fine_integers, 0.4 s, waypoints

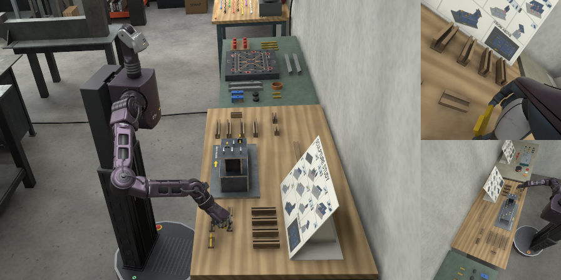R 479 -353 48, -1 -1 -100, 99 -16 -1, 32, tips 12 7 105, 12 67 105, 5 37 53, -8 34 48, -17 32 45. Base. Camera 805 -1489 1246, -24 80 -56, 97 24 -7
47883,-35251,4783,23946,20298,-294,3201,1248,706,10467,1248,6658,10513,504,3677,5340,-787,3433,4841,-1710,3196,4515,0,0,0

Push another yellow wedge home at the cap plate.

49265,-36193,4750,26034,19722,2740,1718,1302,2175,10365,1373,5295,10333,502,3679,5331,-809,3369,4866,-1664,3194,4546,14,-5,1
